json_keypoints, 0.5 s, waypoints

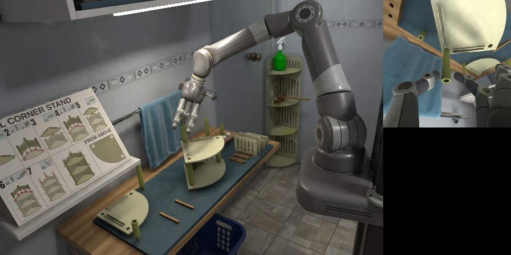R 667 -143 285, 39 17 -91, -36 93 2, 32, tips 0 -29 175, 30 112 167, 0 26 177, -30 116 164. Base. Camera 100 949 802, 40 -82 -42, -91 -40 -9
{"arm": {"points": [620.4, -163.4, 394.0, 676.5, -167.6, 284.9, 657.9, -118.5, 286.0], "thumb": [0.0, -29.3, 175.4], "index": [30.3, 112.4, 166.8], "middle": [0.0, 26.5, 177.5], "ring": [-30.3, 116.3, 164.3]}, "base": [0.0, 0.0, 0.000]}

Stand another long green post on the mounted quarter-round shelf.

{"arm": {"points": [619.8, -187.3, 442.7, 676.0, -194.8, 333.6, 659.5, -143.9, 334.7], "thumb": [0.0, -30.2, 175.3], "index": [30.3, 124.3, 157.4], "middle": [0.0, 27.5, 177.5], "ring": [-30.3, 125.2, 157.1]}}
